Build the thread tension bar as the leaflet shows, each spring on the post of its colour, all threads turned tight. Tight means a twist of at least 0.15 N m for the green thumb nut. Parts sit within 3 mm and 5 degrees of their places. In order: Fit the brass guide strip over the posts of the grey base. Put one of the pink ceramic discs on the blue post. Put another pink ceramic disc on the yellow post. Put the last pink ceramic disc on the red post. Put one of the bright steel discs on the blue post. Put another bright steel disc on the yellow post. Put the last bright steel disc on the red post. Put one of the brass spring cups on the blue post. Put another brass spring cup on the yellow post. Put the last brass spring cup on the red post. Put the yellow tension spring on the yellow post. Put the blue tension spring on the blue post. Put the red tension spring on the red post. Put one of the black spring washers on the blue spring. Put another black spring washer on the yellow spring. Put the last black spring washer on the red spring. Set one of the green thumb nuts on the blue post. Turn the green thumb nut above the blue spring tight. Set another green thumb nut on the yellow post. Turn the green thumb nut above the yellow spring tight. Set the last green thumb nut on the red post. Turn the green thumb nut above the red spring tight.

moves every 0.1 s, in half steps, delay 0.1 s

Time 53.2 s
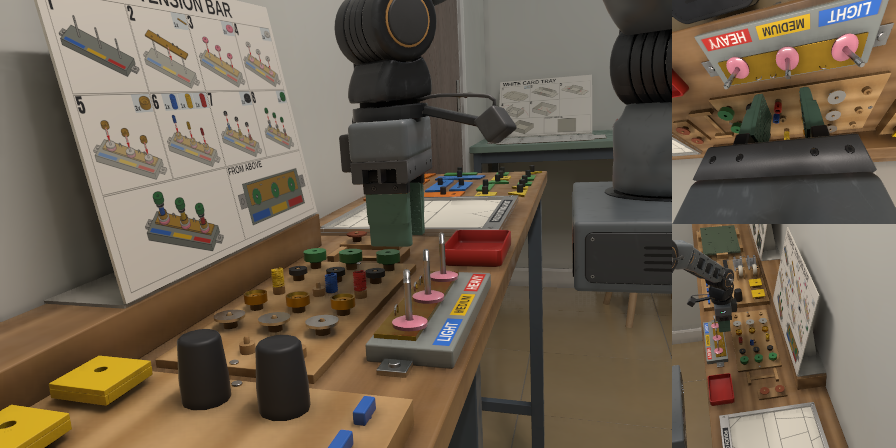C511 R508534390500600500464500407038e564436424

R438530450
R452522461
R470514474
R484508487
R493504495
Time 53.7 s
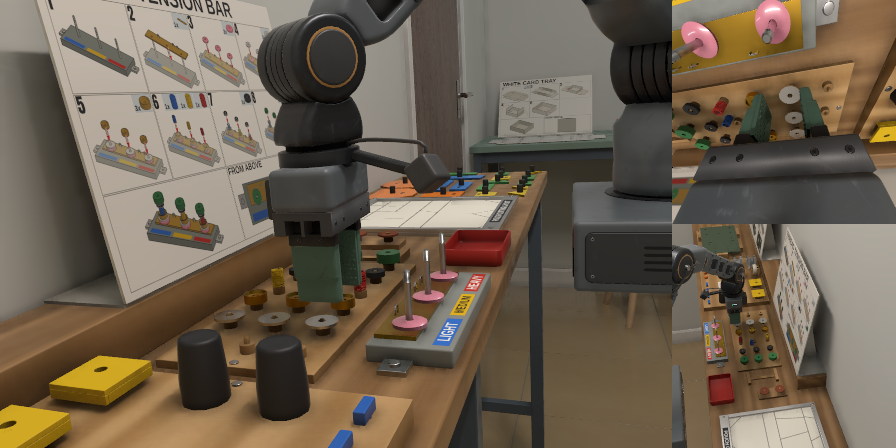C511 R495540379500600500464500407038e556446418

hold
hold
hold
R502510502
R500520502
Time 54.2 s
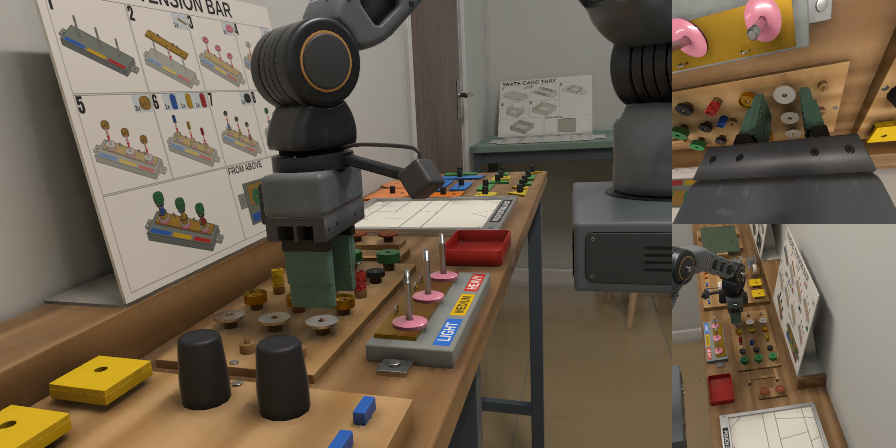C511 R495541378500600500464500407038e555447417

R500526500
R500524500
R500518500
R500510500
hold
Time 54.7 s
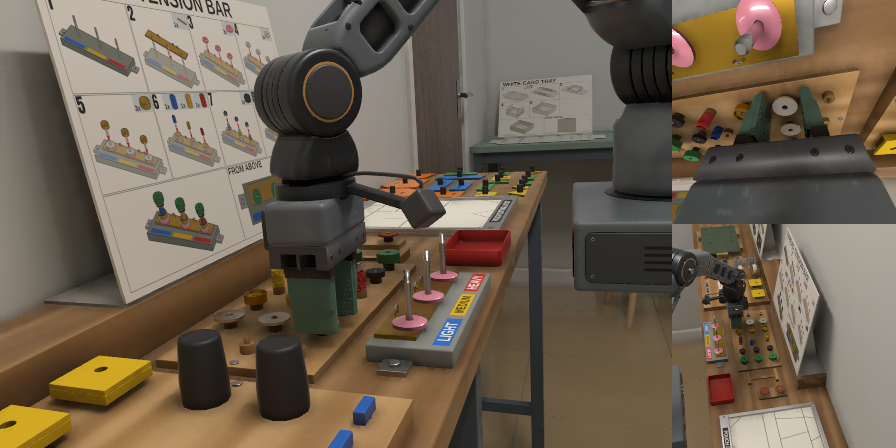C511 R494547378500600500464500407038e553450416

hold
R500500500500500500484
hold
hold
hold
hold
